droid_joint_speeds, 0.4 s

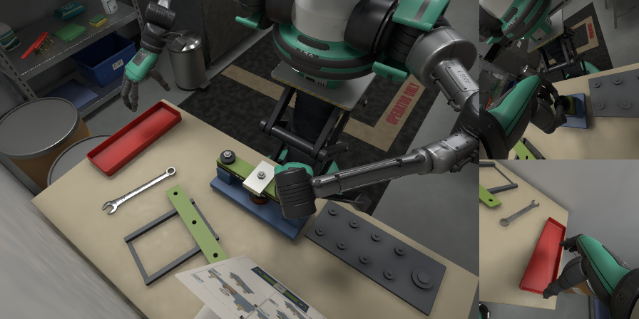R joints 90 102 -83 139 -118 64 -125, 405 -341 955, 0 2 -100, 98 -19 -1, 96, tips 15 -12 123, 21 106 124, 4 106 125, -13 107 122, -28 104 102. L joints 106 42 -103 85 130 -99 -113, 446 174 954, 0 1 -100, 91 42 1, 4, tips 17 -33 106, 18 -62 108, 6 -43 74, -10 -40 66, -22 -39 59. Torso joints 236. Base. Camera 772 282 1542, -46 -38 -80, -60 80 -3

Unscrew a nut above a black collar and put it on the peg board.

[0.00, 0.00, 0.00, 0.00, 0.00, -0.01, 0.00, 0.00, 0.000, 0.000, 0.000, 0.000, 0.000, 0.000, 0.000, 0.000, 0.000, 0.000, 0.000, 0.000, 0.000, 0.000, 0.000, 0.17, 0.69, -0.13, 0.66, -0.07, 1.18, 1.69, 1.00, 0.002, -0.021, -0.010, 0.005, 0.020, -0.011, 0.000, 0.000, -0.010, 0.000, 0.000, -0.007, 0.002, -0.003, -0.008, 0.000, 0.000, 0.000, 0.000]
